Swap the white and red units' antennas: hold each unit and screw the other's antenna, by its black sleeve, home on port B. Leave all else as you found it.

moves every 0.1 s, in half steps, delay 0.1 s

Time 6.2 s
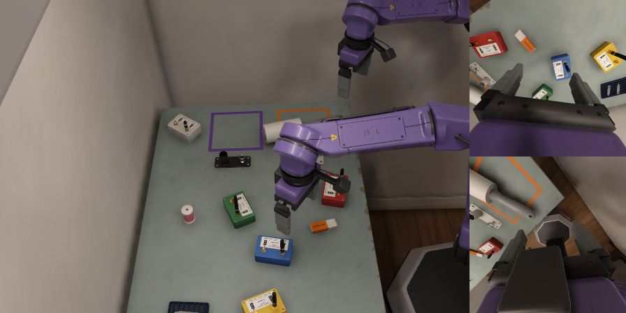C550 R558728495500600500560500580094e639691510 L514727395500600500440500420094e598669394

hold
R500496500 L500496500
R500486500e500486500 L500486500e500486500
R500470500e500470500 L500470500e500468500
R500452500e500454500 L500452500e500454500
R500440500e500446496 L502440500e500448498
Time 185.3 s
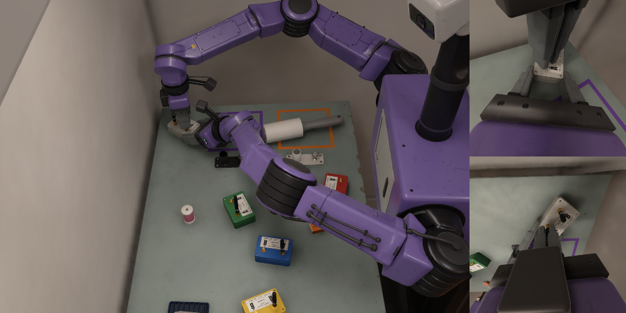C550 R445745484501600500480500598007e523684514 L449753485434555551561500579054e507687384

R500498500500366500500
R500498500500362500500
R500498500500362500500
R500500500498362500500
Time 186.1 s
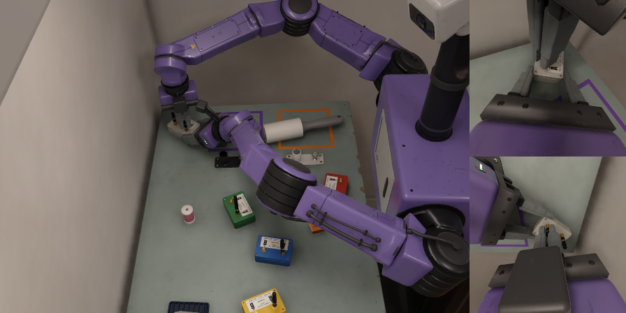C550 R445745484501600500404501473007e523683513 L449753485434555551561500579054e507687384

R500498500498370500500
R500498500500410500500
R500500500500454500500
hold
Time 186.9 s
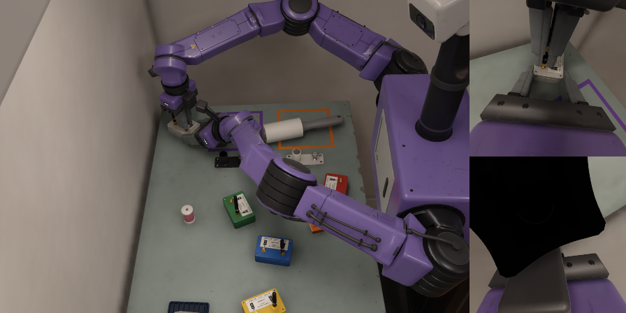C550 R445745484501600500445500416007e523682513 L449753485434555551561500579054e507687384

R500498500500594500508
R502500500500628500500
R502500498500636500500
R502500498500638500500
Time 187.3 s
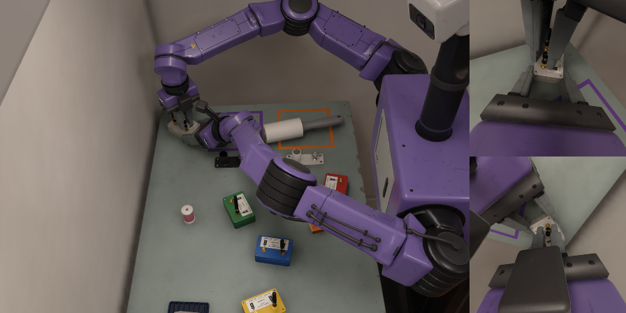C550 R445745484500600500410500456015e524682513 L449753485434555551561500579054e507687384

R500500498500638500500
R500500500500638500500
R500500500500638498500
R500500500500638498500
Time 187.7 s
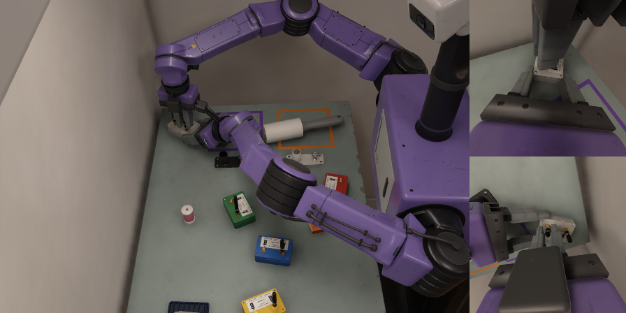C550 R445745484500600500407500537015e524683514 L449753485434555551561500579054e507687384

R500500500500638498500
R502500500502638500500
R502498500502630500500
R502498498500590500500
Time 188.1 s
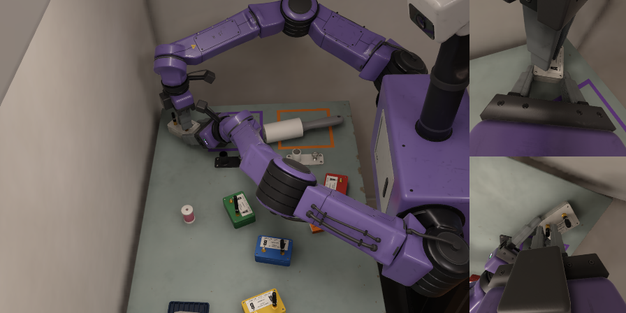C550 R445745484500600500465500594015e523684514 L449753485434555551561500579054e507687384

R500500500500546500500
R500500500
R500500500500502500485
R500500500500500500500
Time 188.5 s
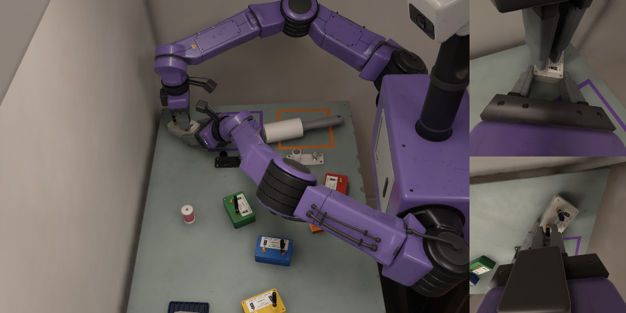C550 R446745484500600500494500600015e523684514 L449753485434555551561500579054e507687384

hold
hold
R500500500500492500500
R500500500500454500500
R500500500500410500500
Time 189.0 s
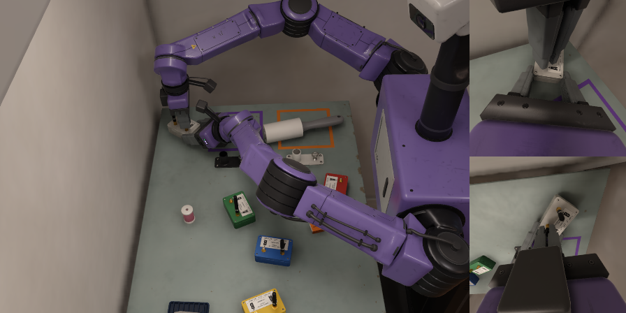C550 R445745484501600500493500600008e523684514 L449753485434555551561500579054e507687384

R500500500500378500500
R500498500498366500500
R500500498498362500500
R500500498498362500500
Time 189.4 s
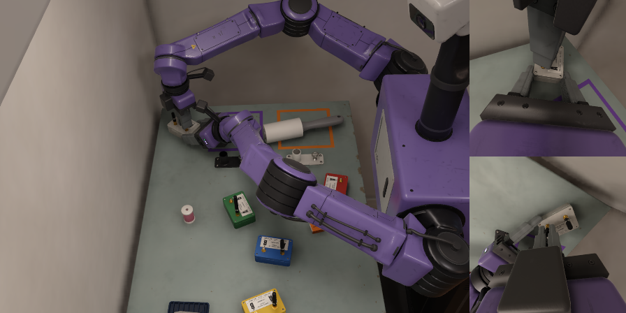C550 R445745484501600500436500577008e523683514 L449753485434555551561500579054e507687384

R500500498500362502500
R500498500500362502500
R500500500500362500500
R500500500500362500500
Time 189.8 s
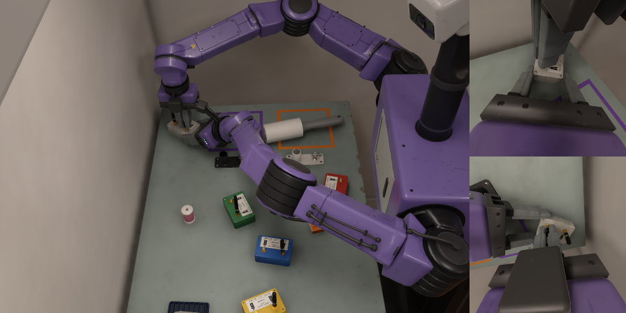C550 R445745484500600500400500504008e524683514 L449753485434555551561500579054e507687384

R500500500500362500500
R500498498498370500500
R500498500498408500500
hold
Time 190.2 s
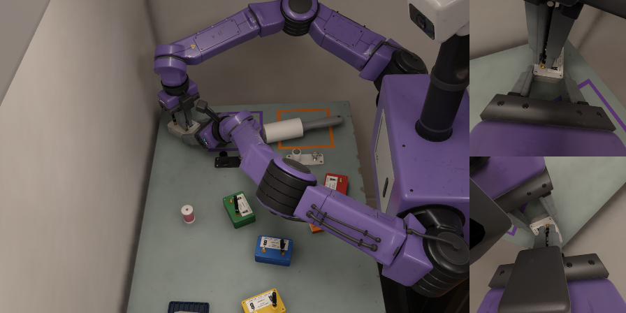C550 R445745484501600500429501429008e523682513 L449753485434555551561500579054e507687384

hold
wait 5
R502498498
hold
hold
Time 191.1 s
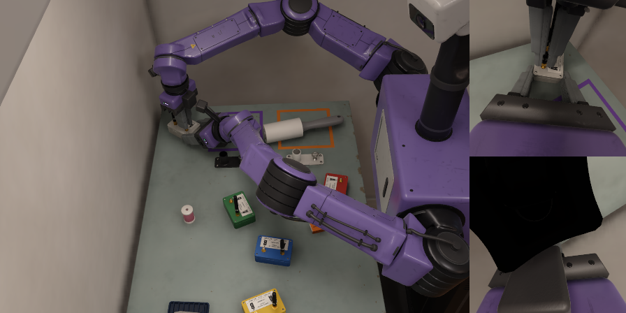C550 R445745484501600500445500417008e523682513 L449753485434555551561500579054e507687384

hold
R500498500500546500510
R500498500500592500508
R500498500500626500500
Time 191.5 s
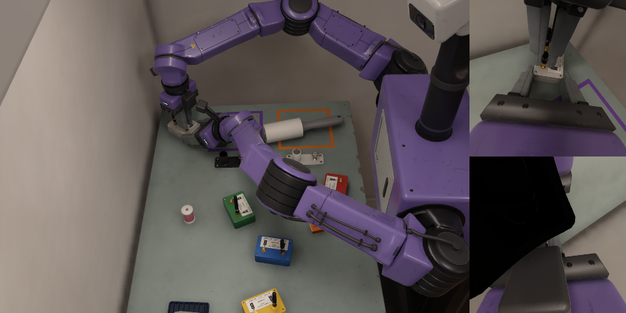C550 R445745484500600500434500425018e524682513 L449753485434555551561500579054e507687384

R502500500500634500500
R502500500500638500500
R502500500500638500500
R500500500500638498500
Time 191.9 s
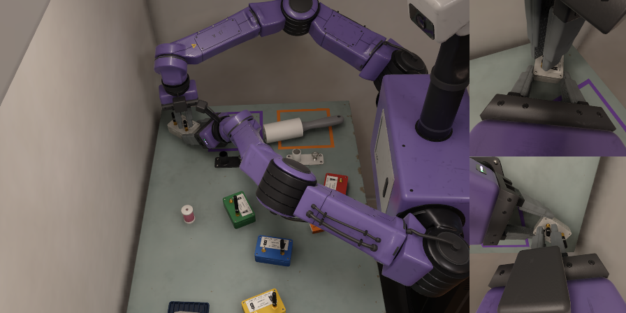C550 R446745484500600500400500496016e524683514 L449753485434555551561500579054e507687384

R500500500500638498500
R500500500502638498500
R500500498502638500500
R500500498502638500500
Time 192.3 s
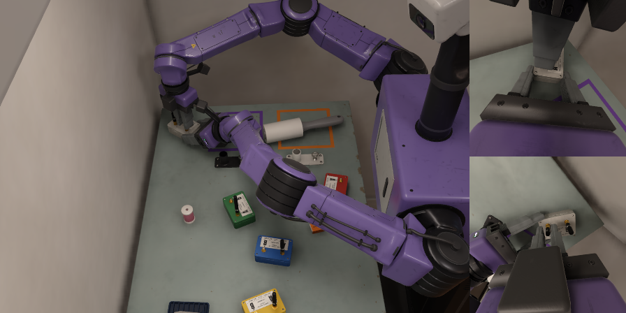C550 R445745484501600500430500571016e524683514 L449753485434555551561500579054e507687384

R500500498500630500500e500498498
R500500500500592500500
hold
hold
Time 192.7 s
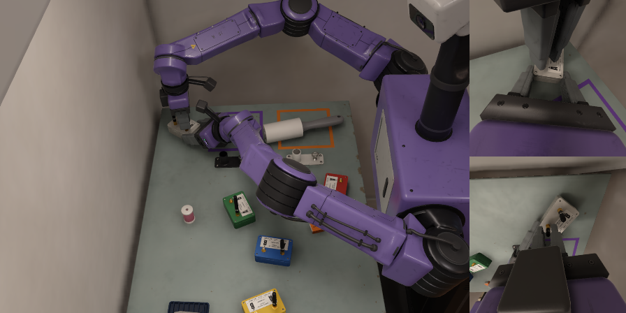C550 R445745484500600500491500600016e523683514 L449753485434555551561500579054e507687384

R502500500500502500484
hold
hold
hold
R500500500500492500500
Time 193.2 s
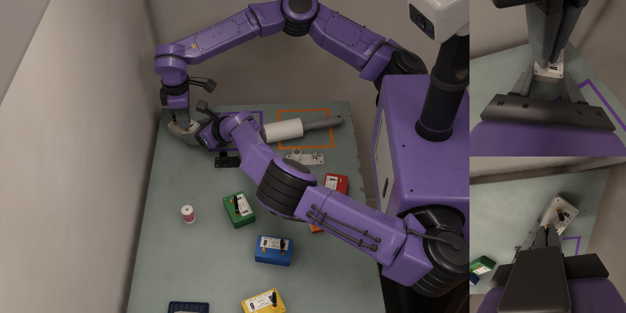C550 R445745484500600500494500600007e524683514 L449753485434555551561500579054e507687384

R500500500500454500500
R500500500500410500500
R500500500500378500500
R500500500500366500500
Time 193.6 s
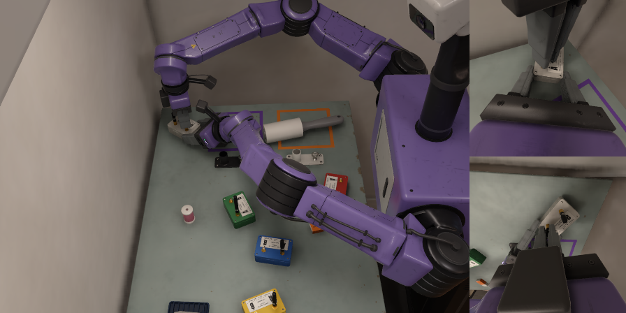C550 R445745484500600500471500596007e524683514 L449753485434555551561500579054e507687384

R500500500500362500500
R500500500500362500500
R500500500500362500500
R500500500500362500500
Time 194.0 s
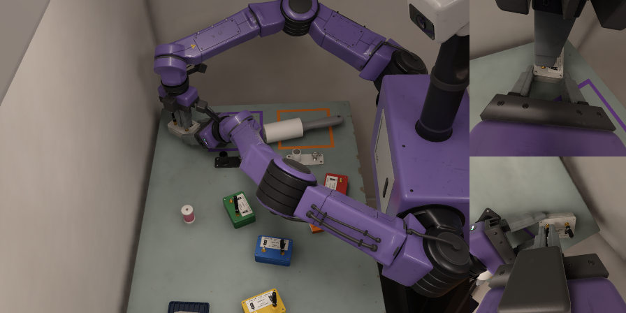C550 R445745484501600500410500544007e523682513 L449753485434555551561500579054e507687384

R500500500498362500500
R500500500498362500500
R500500500498362500500
R500500500500370502500
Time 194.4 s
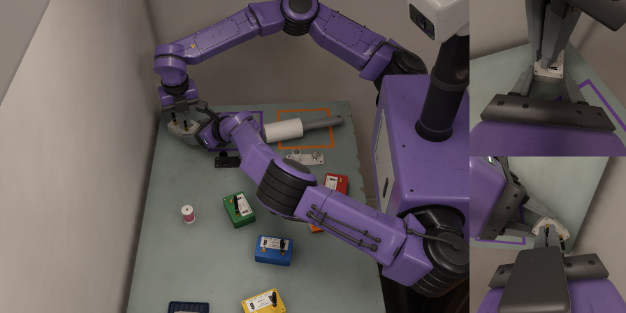C550 R445745484501600500407501463007e523682513 L449753485434555551561500579054e507687384

R500500500500408502500
hold
hold
hold
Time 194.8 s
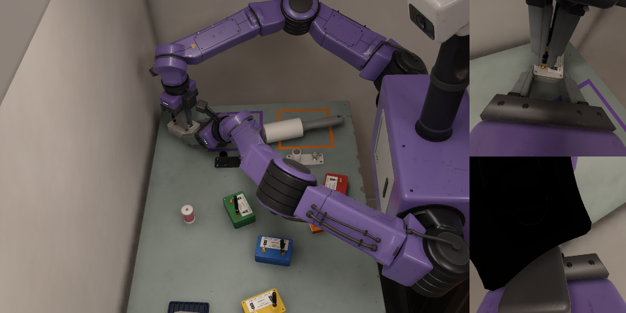C550 R445745484500600500444500417007e524682513 L449753485434555551561500579054e507687384

R500500500500500500500
hold
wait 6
R500500500500546500510
R500500500500592500509
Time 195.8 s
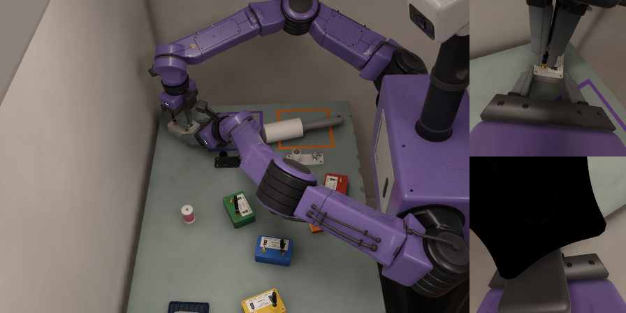C550 R445745484500600500444500417007e524682513 L449753485434555551561500579054e507687384

R500500500500626500500
R500500500500636500500
R500500500500638500500
R500500500500638500500
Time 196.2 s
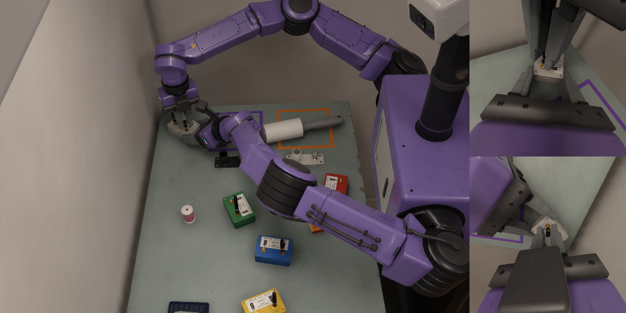C550 R445745484500600500403500475016e524682513 L449753485434555551561500579054e507687384

R500500500500638500500
R500500500500638500500
R500500498500638498500
R500500498500638498500
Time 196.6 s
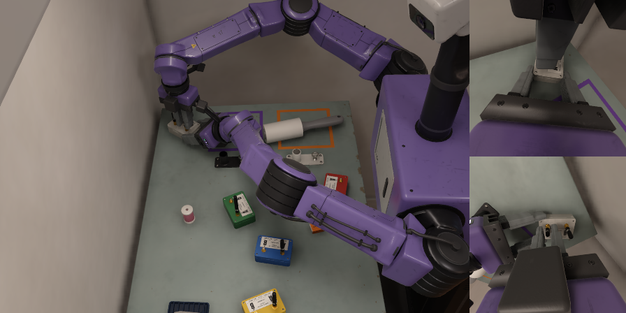C550 R445745484500600500417500555016e524683514 L449753485434555551561500579054e507687384

R502500500500638500500
R502500500502630500500
R502500500500592500500
hold
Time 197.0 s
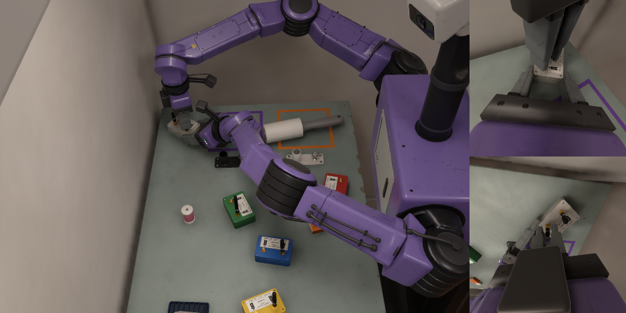C550 R445745484500600500482500598016e524683514 L449753485434555551561500579054e507687384

R500500500500514500500
R500498500500502500484
hold
hold
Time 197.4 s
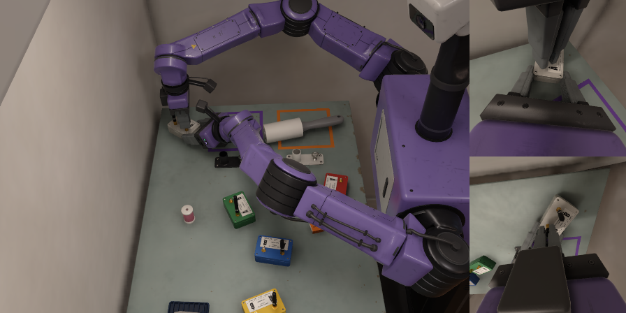C550 R445745484500600500494500600008e524683514 L449753485434555551561500579054e507687384

hold
R500498500500492500500
R500498500500454500500
R500498500500410500500
R500498500500378500500
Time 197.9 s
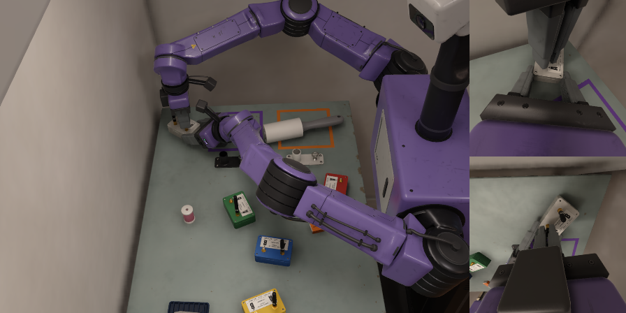C550 R445745484500600500479500598007e524683514 L449753485434555551561500579054e507687384

R500498500500366500500
R500498500500362500500
R500498500500362500500
R500498500500362500500
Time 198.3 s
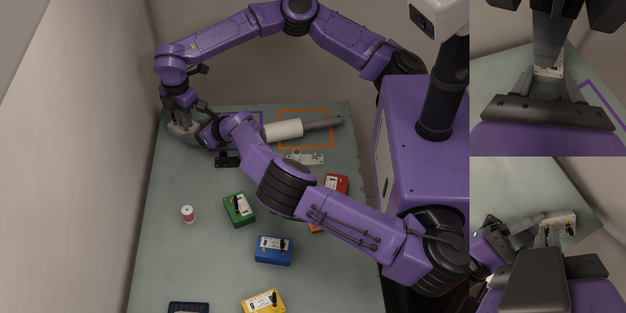C550 R445745484501600500415501553007e523683513 L449753485434555551561500579054e507687384

R500498500500362500500
R500498500498362500500
R500498500498362500500
R500498500498362502500
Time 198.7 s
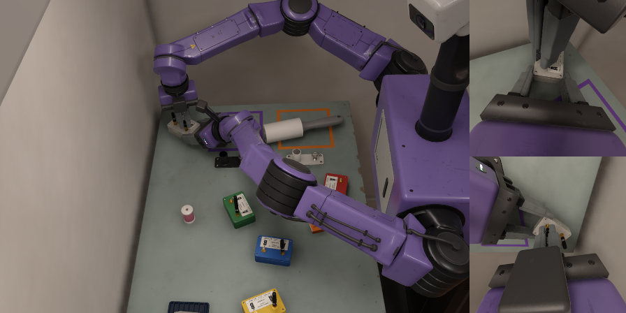C550 R445745484501600500404501473008e523682513 L449753485434555551561500579054e507687384

R500498500500370502500
R500498500500408502500
hold
hold
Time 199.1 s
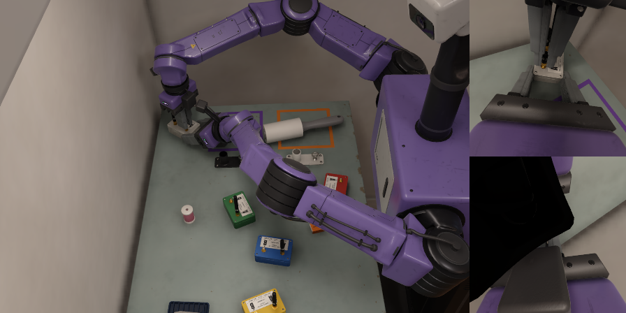C550 R445745484500600500443500418008e524682513 L449753485434555551561500579054e507687384

hold
R500500500500500500500
hold
R500498500500508500510
R500498500500546500508
R500498500500590500500
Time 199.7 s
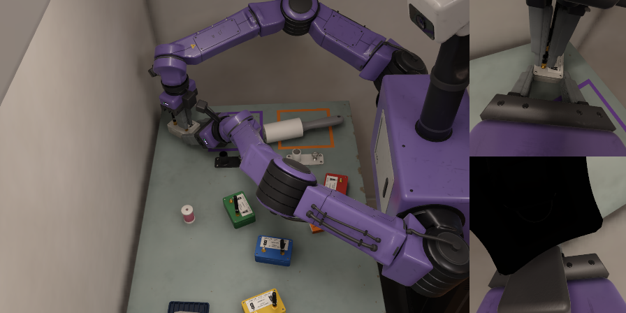C550 R445745484501600500444500417012e524682513 L449753485434555551561500579054e507687384

R502500500500622500500
R502500500500634500500
R500500498500638500500
R500500498500638500500
